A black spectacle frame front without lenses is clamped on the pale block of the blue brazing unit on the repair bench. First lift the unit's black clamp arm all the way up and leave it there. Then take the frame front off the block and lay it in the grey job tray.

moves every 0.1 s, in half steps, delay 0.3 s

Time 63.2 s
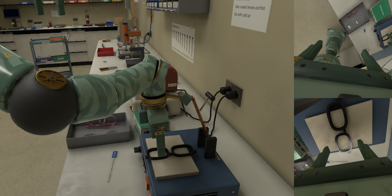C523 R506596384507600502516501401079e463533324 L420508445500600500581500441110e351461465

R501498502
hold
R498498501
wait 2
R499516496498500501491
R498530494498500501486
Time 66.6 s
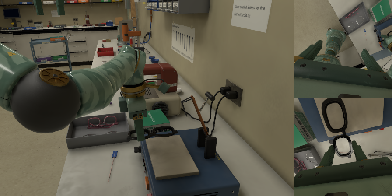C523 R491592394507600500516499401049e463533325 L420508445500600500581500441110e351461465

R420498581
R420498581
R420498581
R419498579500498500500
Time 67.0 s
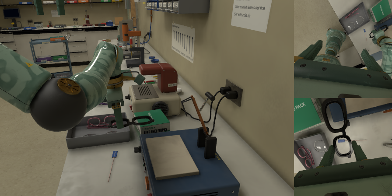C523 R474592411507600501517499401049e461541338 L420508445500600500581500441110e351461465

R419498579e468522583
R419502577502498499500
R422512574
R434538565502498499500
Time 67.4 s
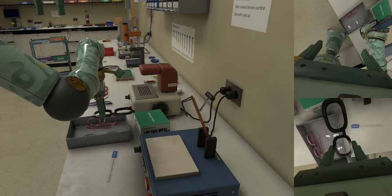C523 R457592428507600500517499402049e458545355 L420508445500600500581500441110e351461465

R449566549
R470576527
R490566509
R499540498
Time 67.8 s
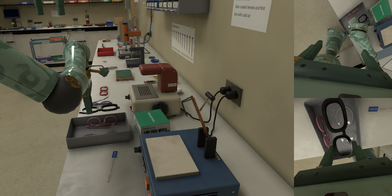C523 R442598443507600500518499402049e449549371 L420508445500600500581500441110e351461465

hold
R501502498
hold
R499504498
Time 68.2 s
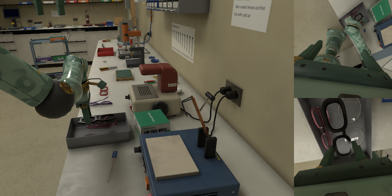C523 R439609445507600501518500402049e443553374 L420508445500600500581500441110e351461465

R495524495499500502500
R492546492
R494552493
R497544497
R500530500
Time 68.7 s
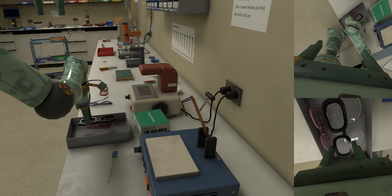C523 R439611445507600501519500402049e442554373 L420508445500600500581500441110e351461465

R500518500
hold
hold
hold
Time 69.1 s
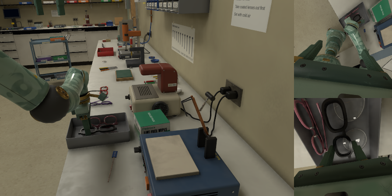C523 R438621444506600501519499402049e440556373 L420508445500600500581500441110e351461465

R500500500500500500510
hold
hold
hold
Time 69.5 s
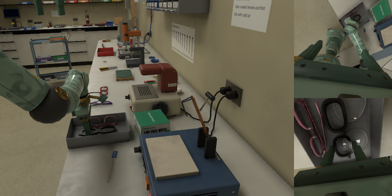C523 R438622444506600501519500402049e439556373 L420508445500600500581500441110e351461465

R498488501
R500472500
R500448500
R499422498
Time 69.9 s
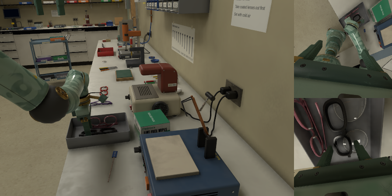C523 R438622444506600501519500402059e439556373 L420508445500600500581500441110e351461465

R499404498500500500531
R501398498
R502408499500500500540
R502426499499500498520
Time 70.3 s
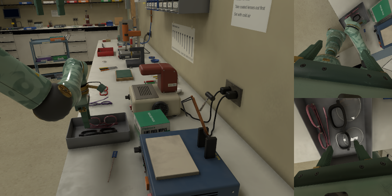C523 R438609444506600501519500402059e442555373 L420508445500600500581500441110e351461465

R500452500
R500476500
hold
hold
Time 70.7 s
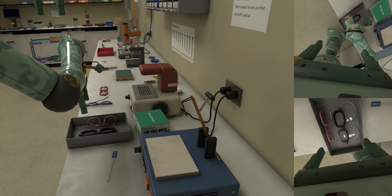C523 R439591444507600502519500402110e447549374 L420508445500600500581500441110e351461465

hold
hold
R498500501
hold
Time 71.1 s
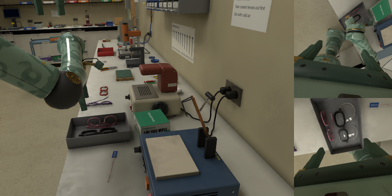C523 R439590444507600501519500402110e449548375 L420508445500600500581500441110e351461465

hold
hold
hold
hold
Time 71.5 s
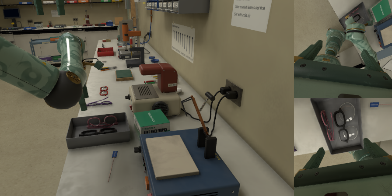C523 R439590444507600501519500402110e448548375 L420508445500600500581500441110e351461465

hold
hold
hold
hold
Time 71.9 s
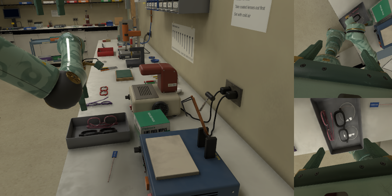C523 R439590444507600501519500402110e448548375 L420508445500600500581500441110e351461465

done
